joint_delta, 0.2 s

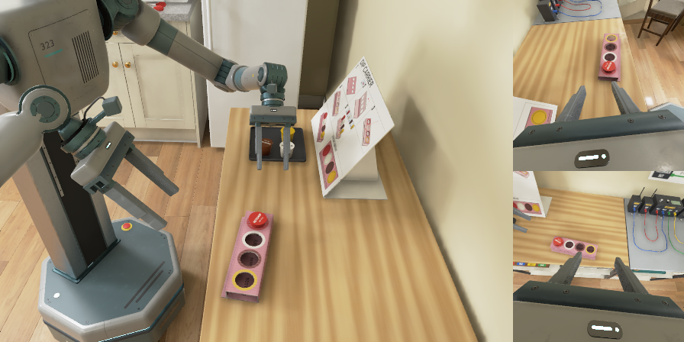R joints 62 56 -41 131 -114 89 41, 600 -257 295, 60 24 -77, 37 -93 0, 80. L joints 36 37 -29 109 -110 74 -18, 645 143 122, 34 -65 -68, -86 -50 4, 63. Torso joints 736. Base. Camera 990 -669 834, -34 69 -64, 89 45 2

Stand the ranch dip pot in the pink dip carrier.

R500500500500499500500500 L473566527543477516577500 B500500500
